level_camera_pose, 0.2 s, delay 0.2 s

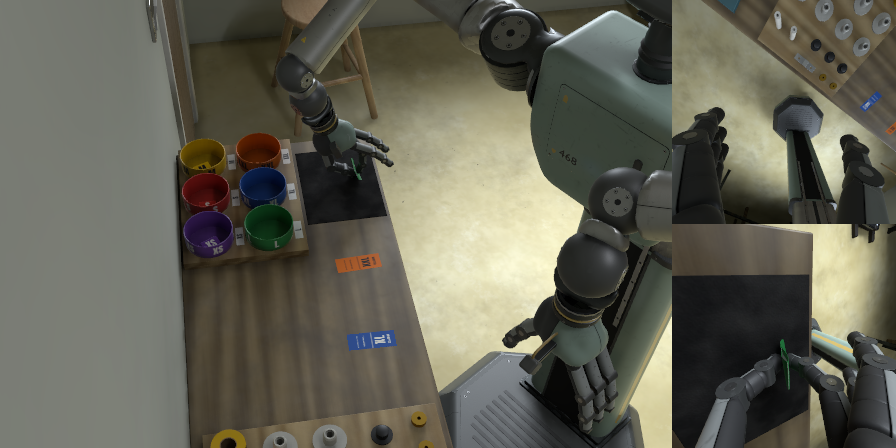R 42 1327 1363, 41 91 6, 90 -42 15, 0, tips 0 -9 146, 23 78 145, 0 7 148, -23 77 145. L 292 989 623, 0 100 0, -65 0 76, 126, tips 0 76 145, 23 -74 147, 0 -74 147, -23 -74 147. Base. Camera 2172, 0 74 67, 100 0 0
R511832591541591506590458515000t500500500i500500500m500500500r500500500 L573747406500600500435500576126t500500500i500500500m500500500r500500500 B500500500

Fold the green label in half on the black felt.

R512832591540591506590459515038t500478499i500520488m500523499r500520488
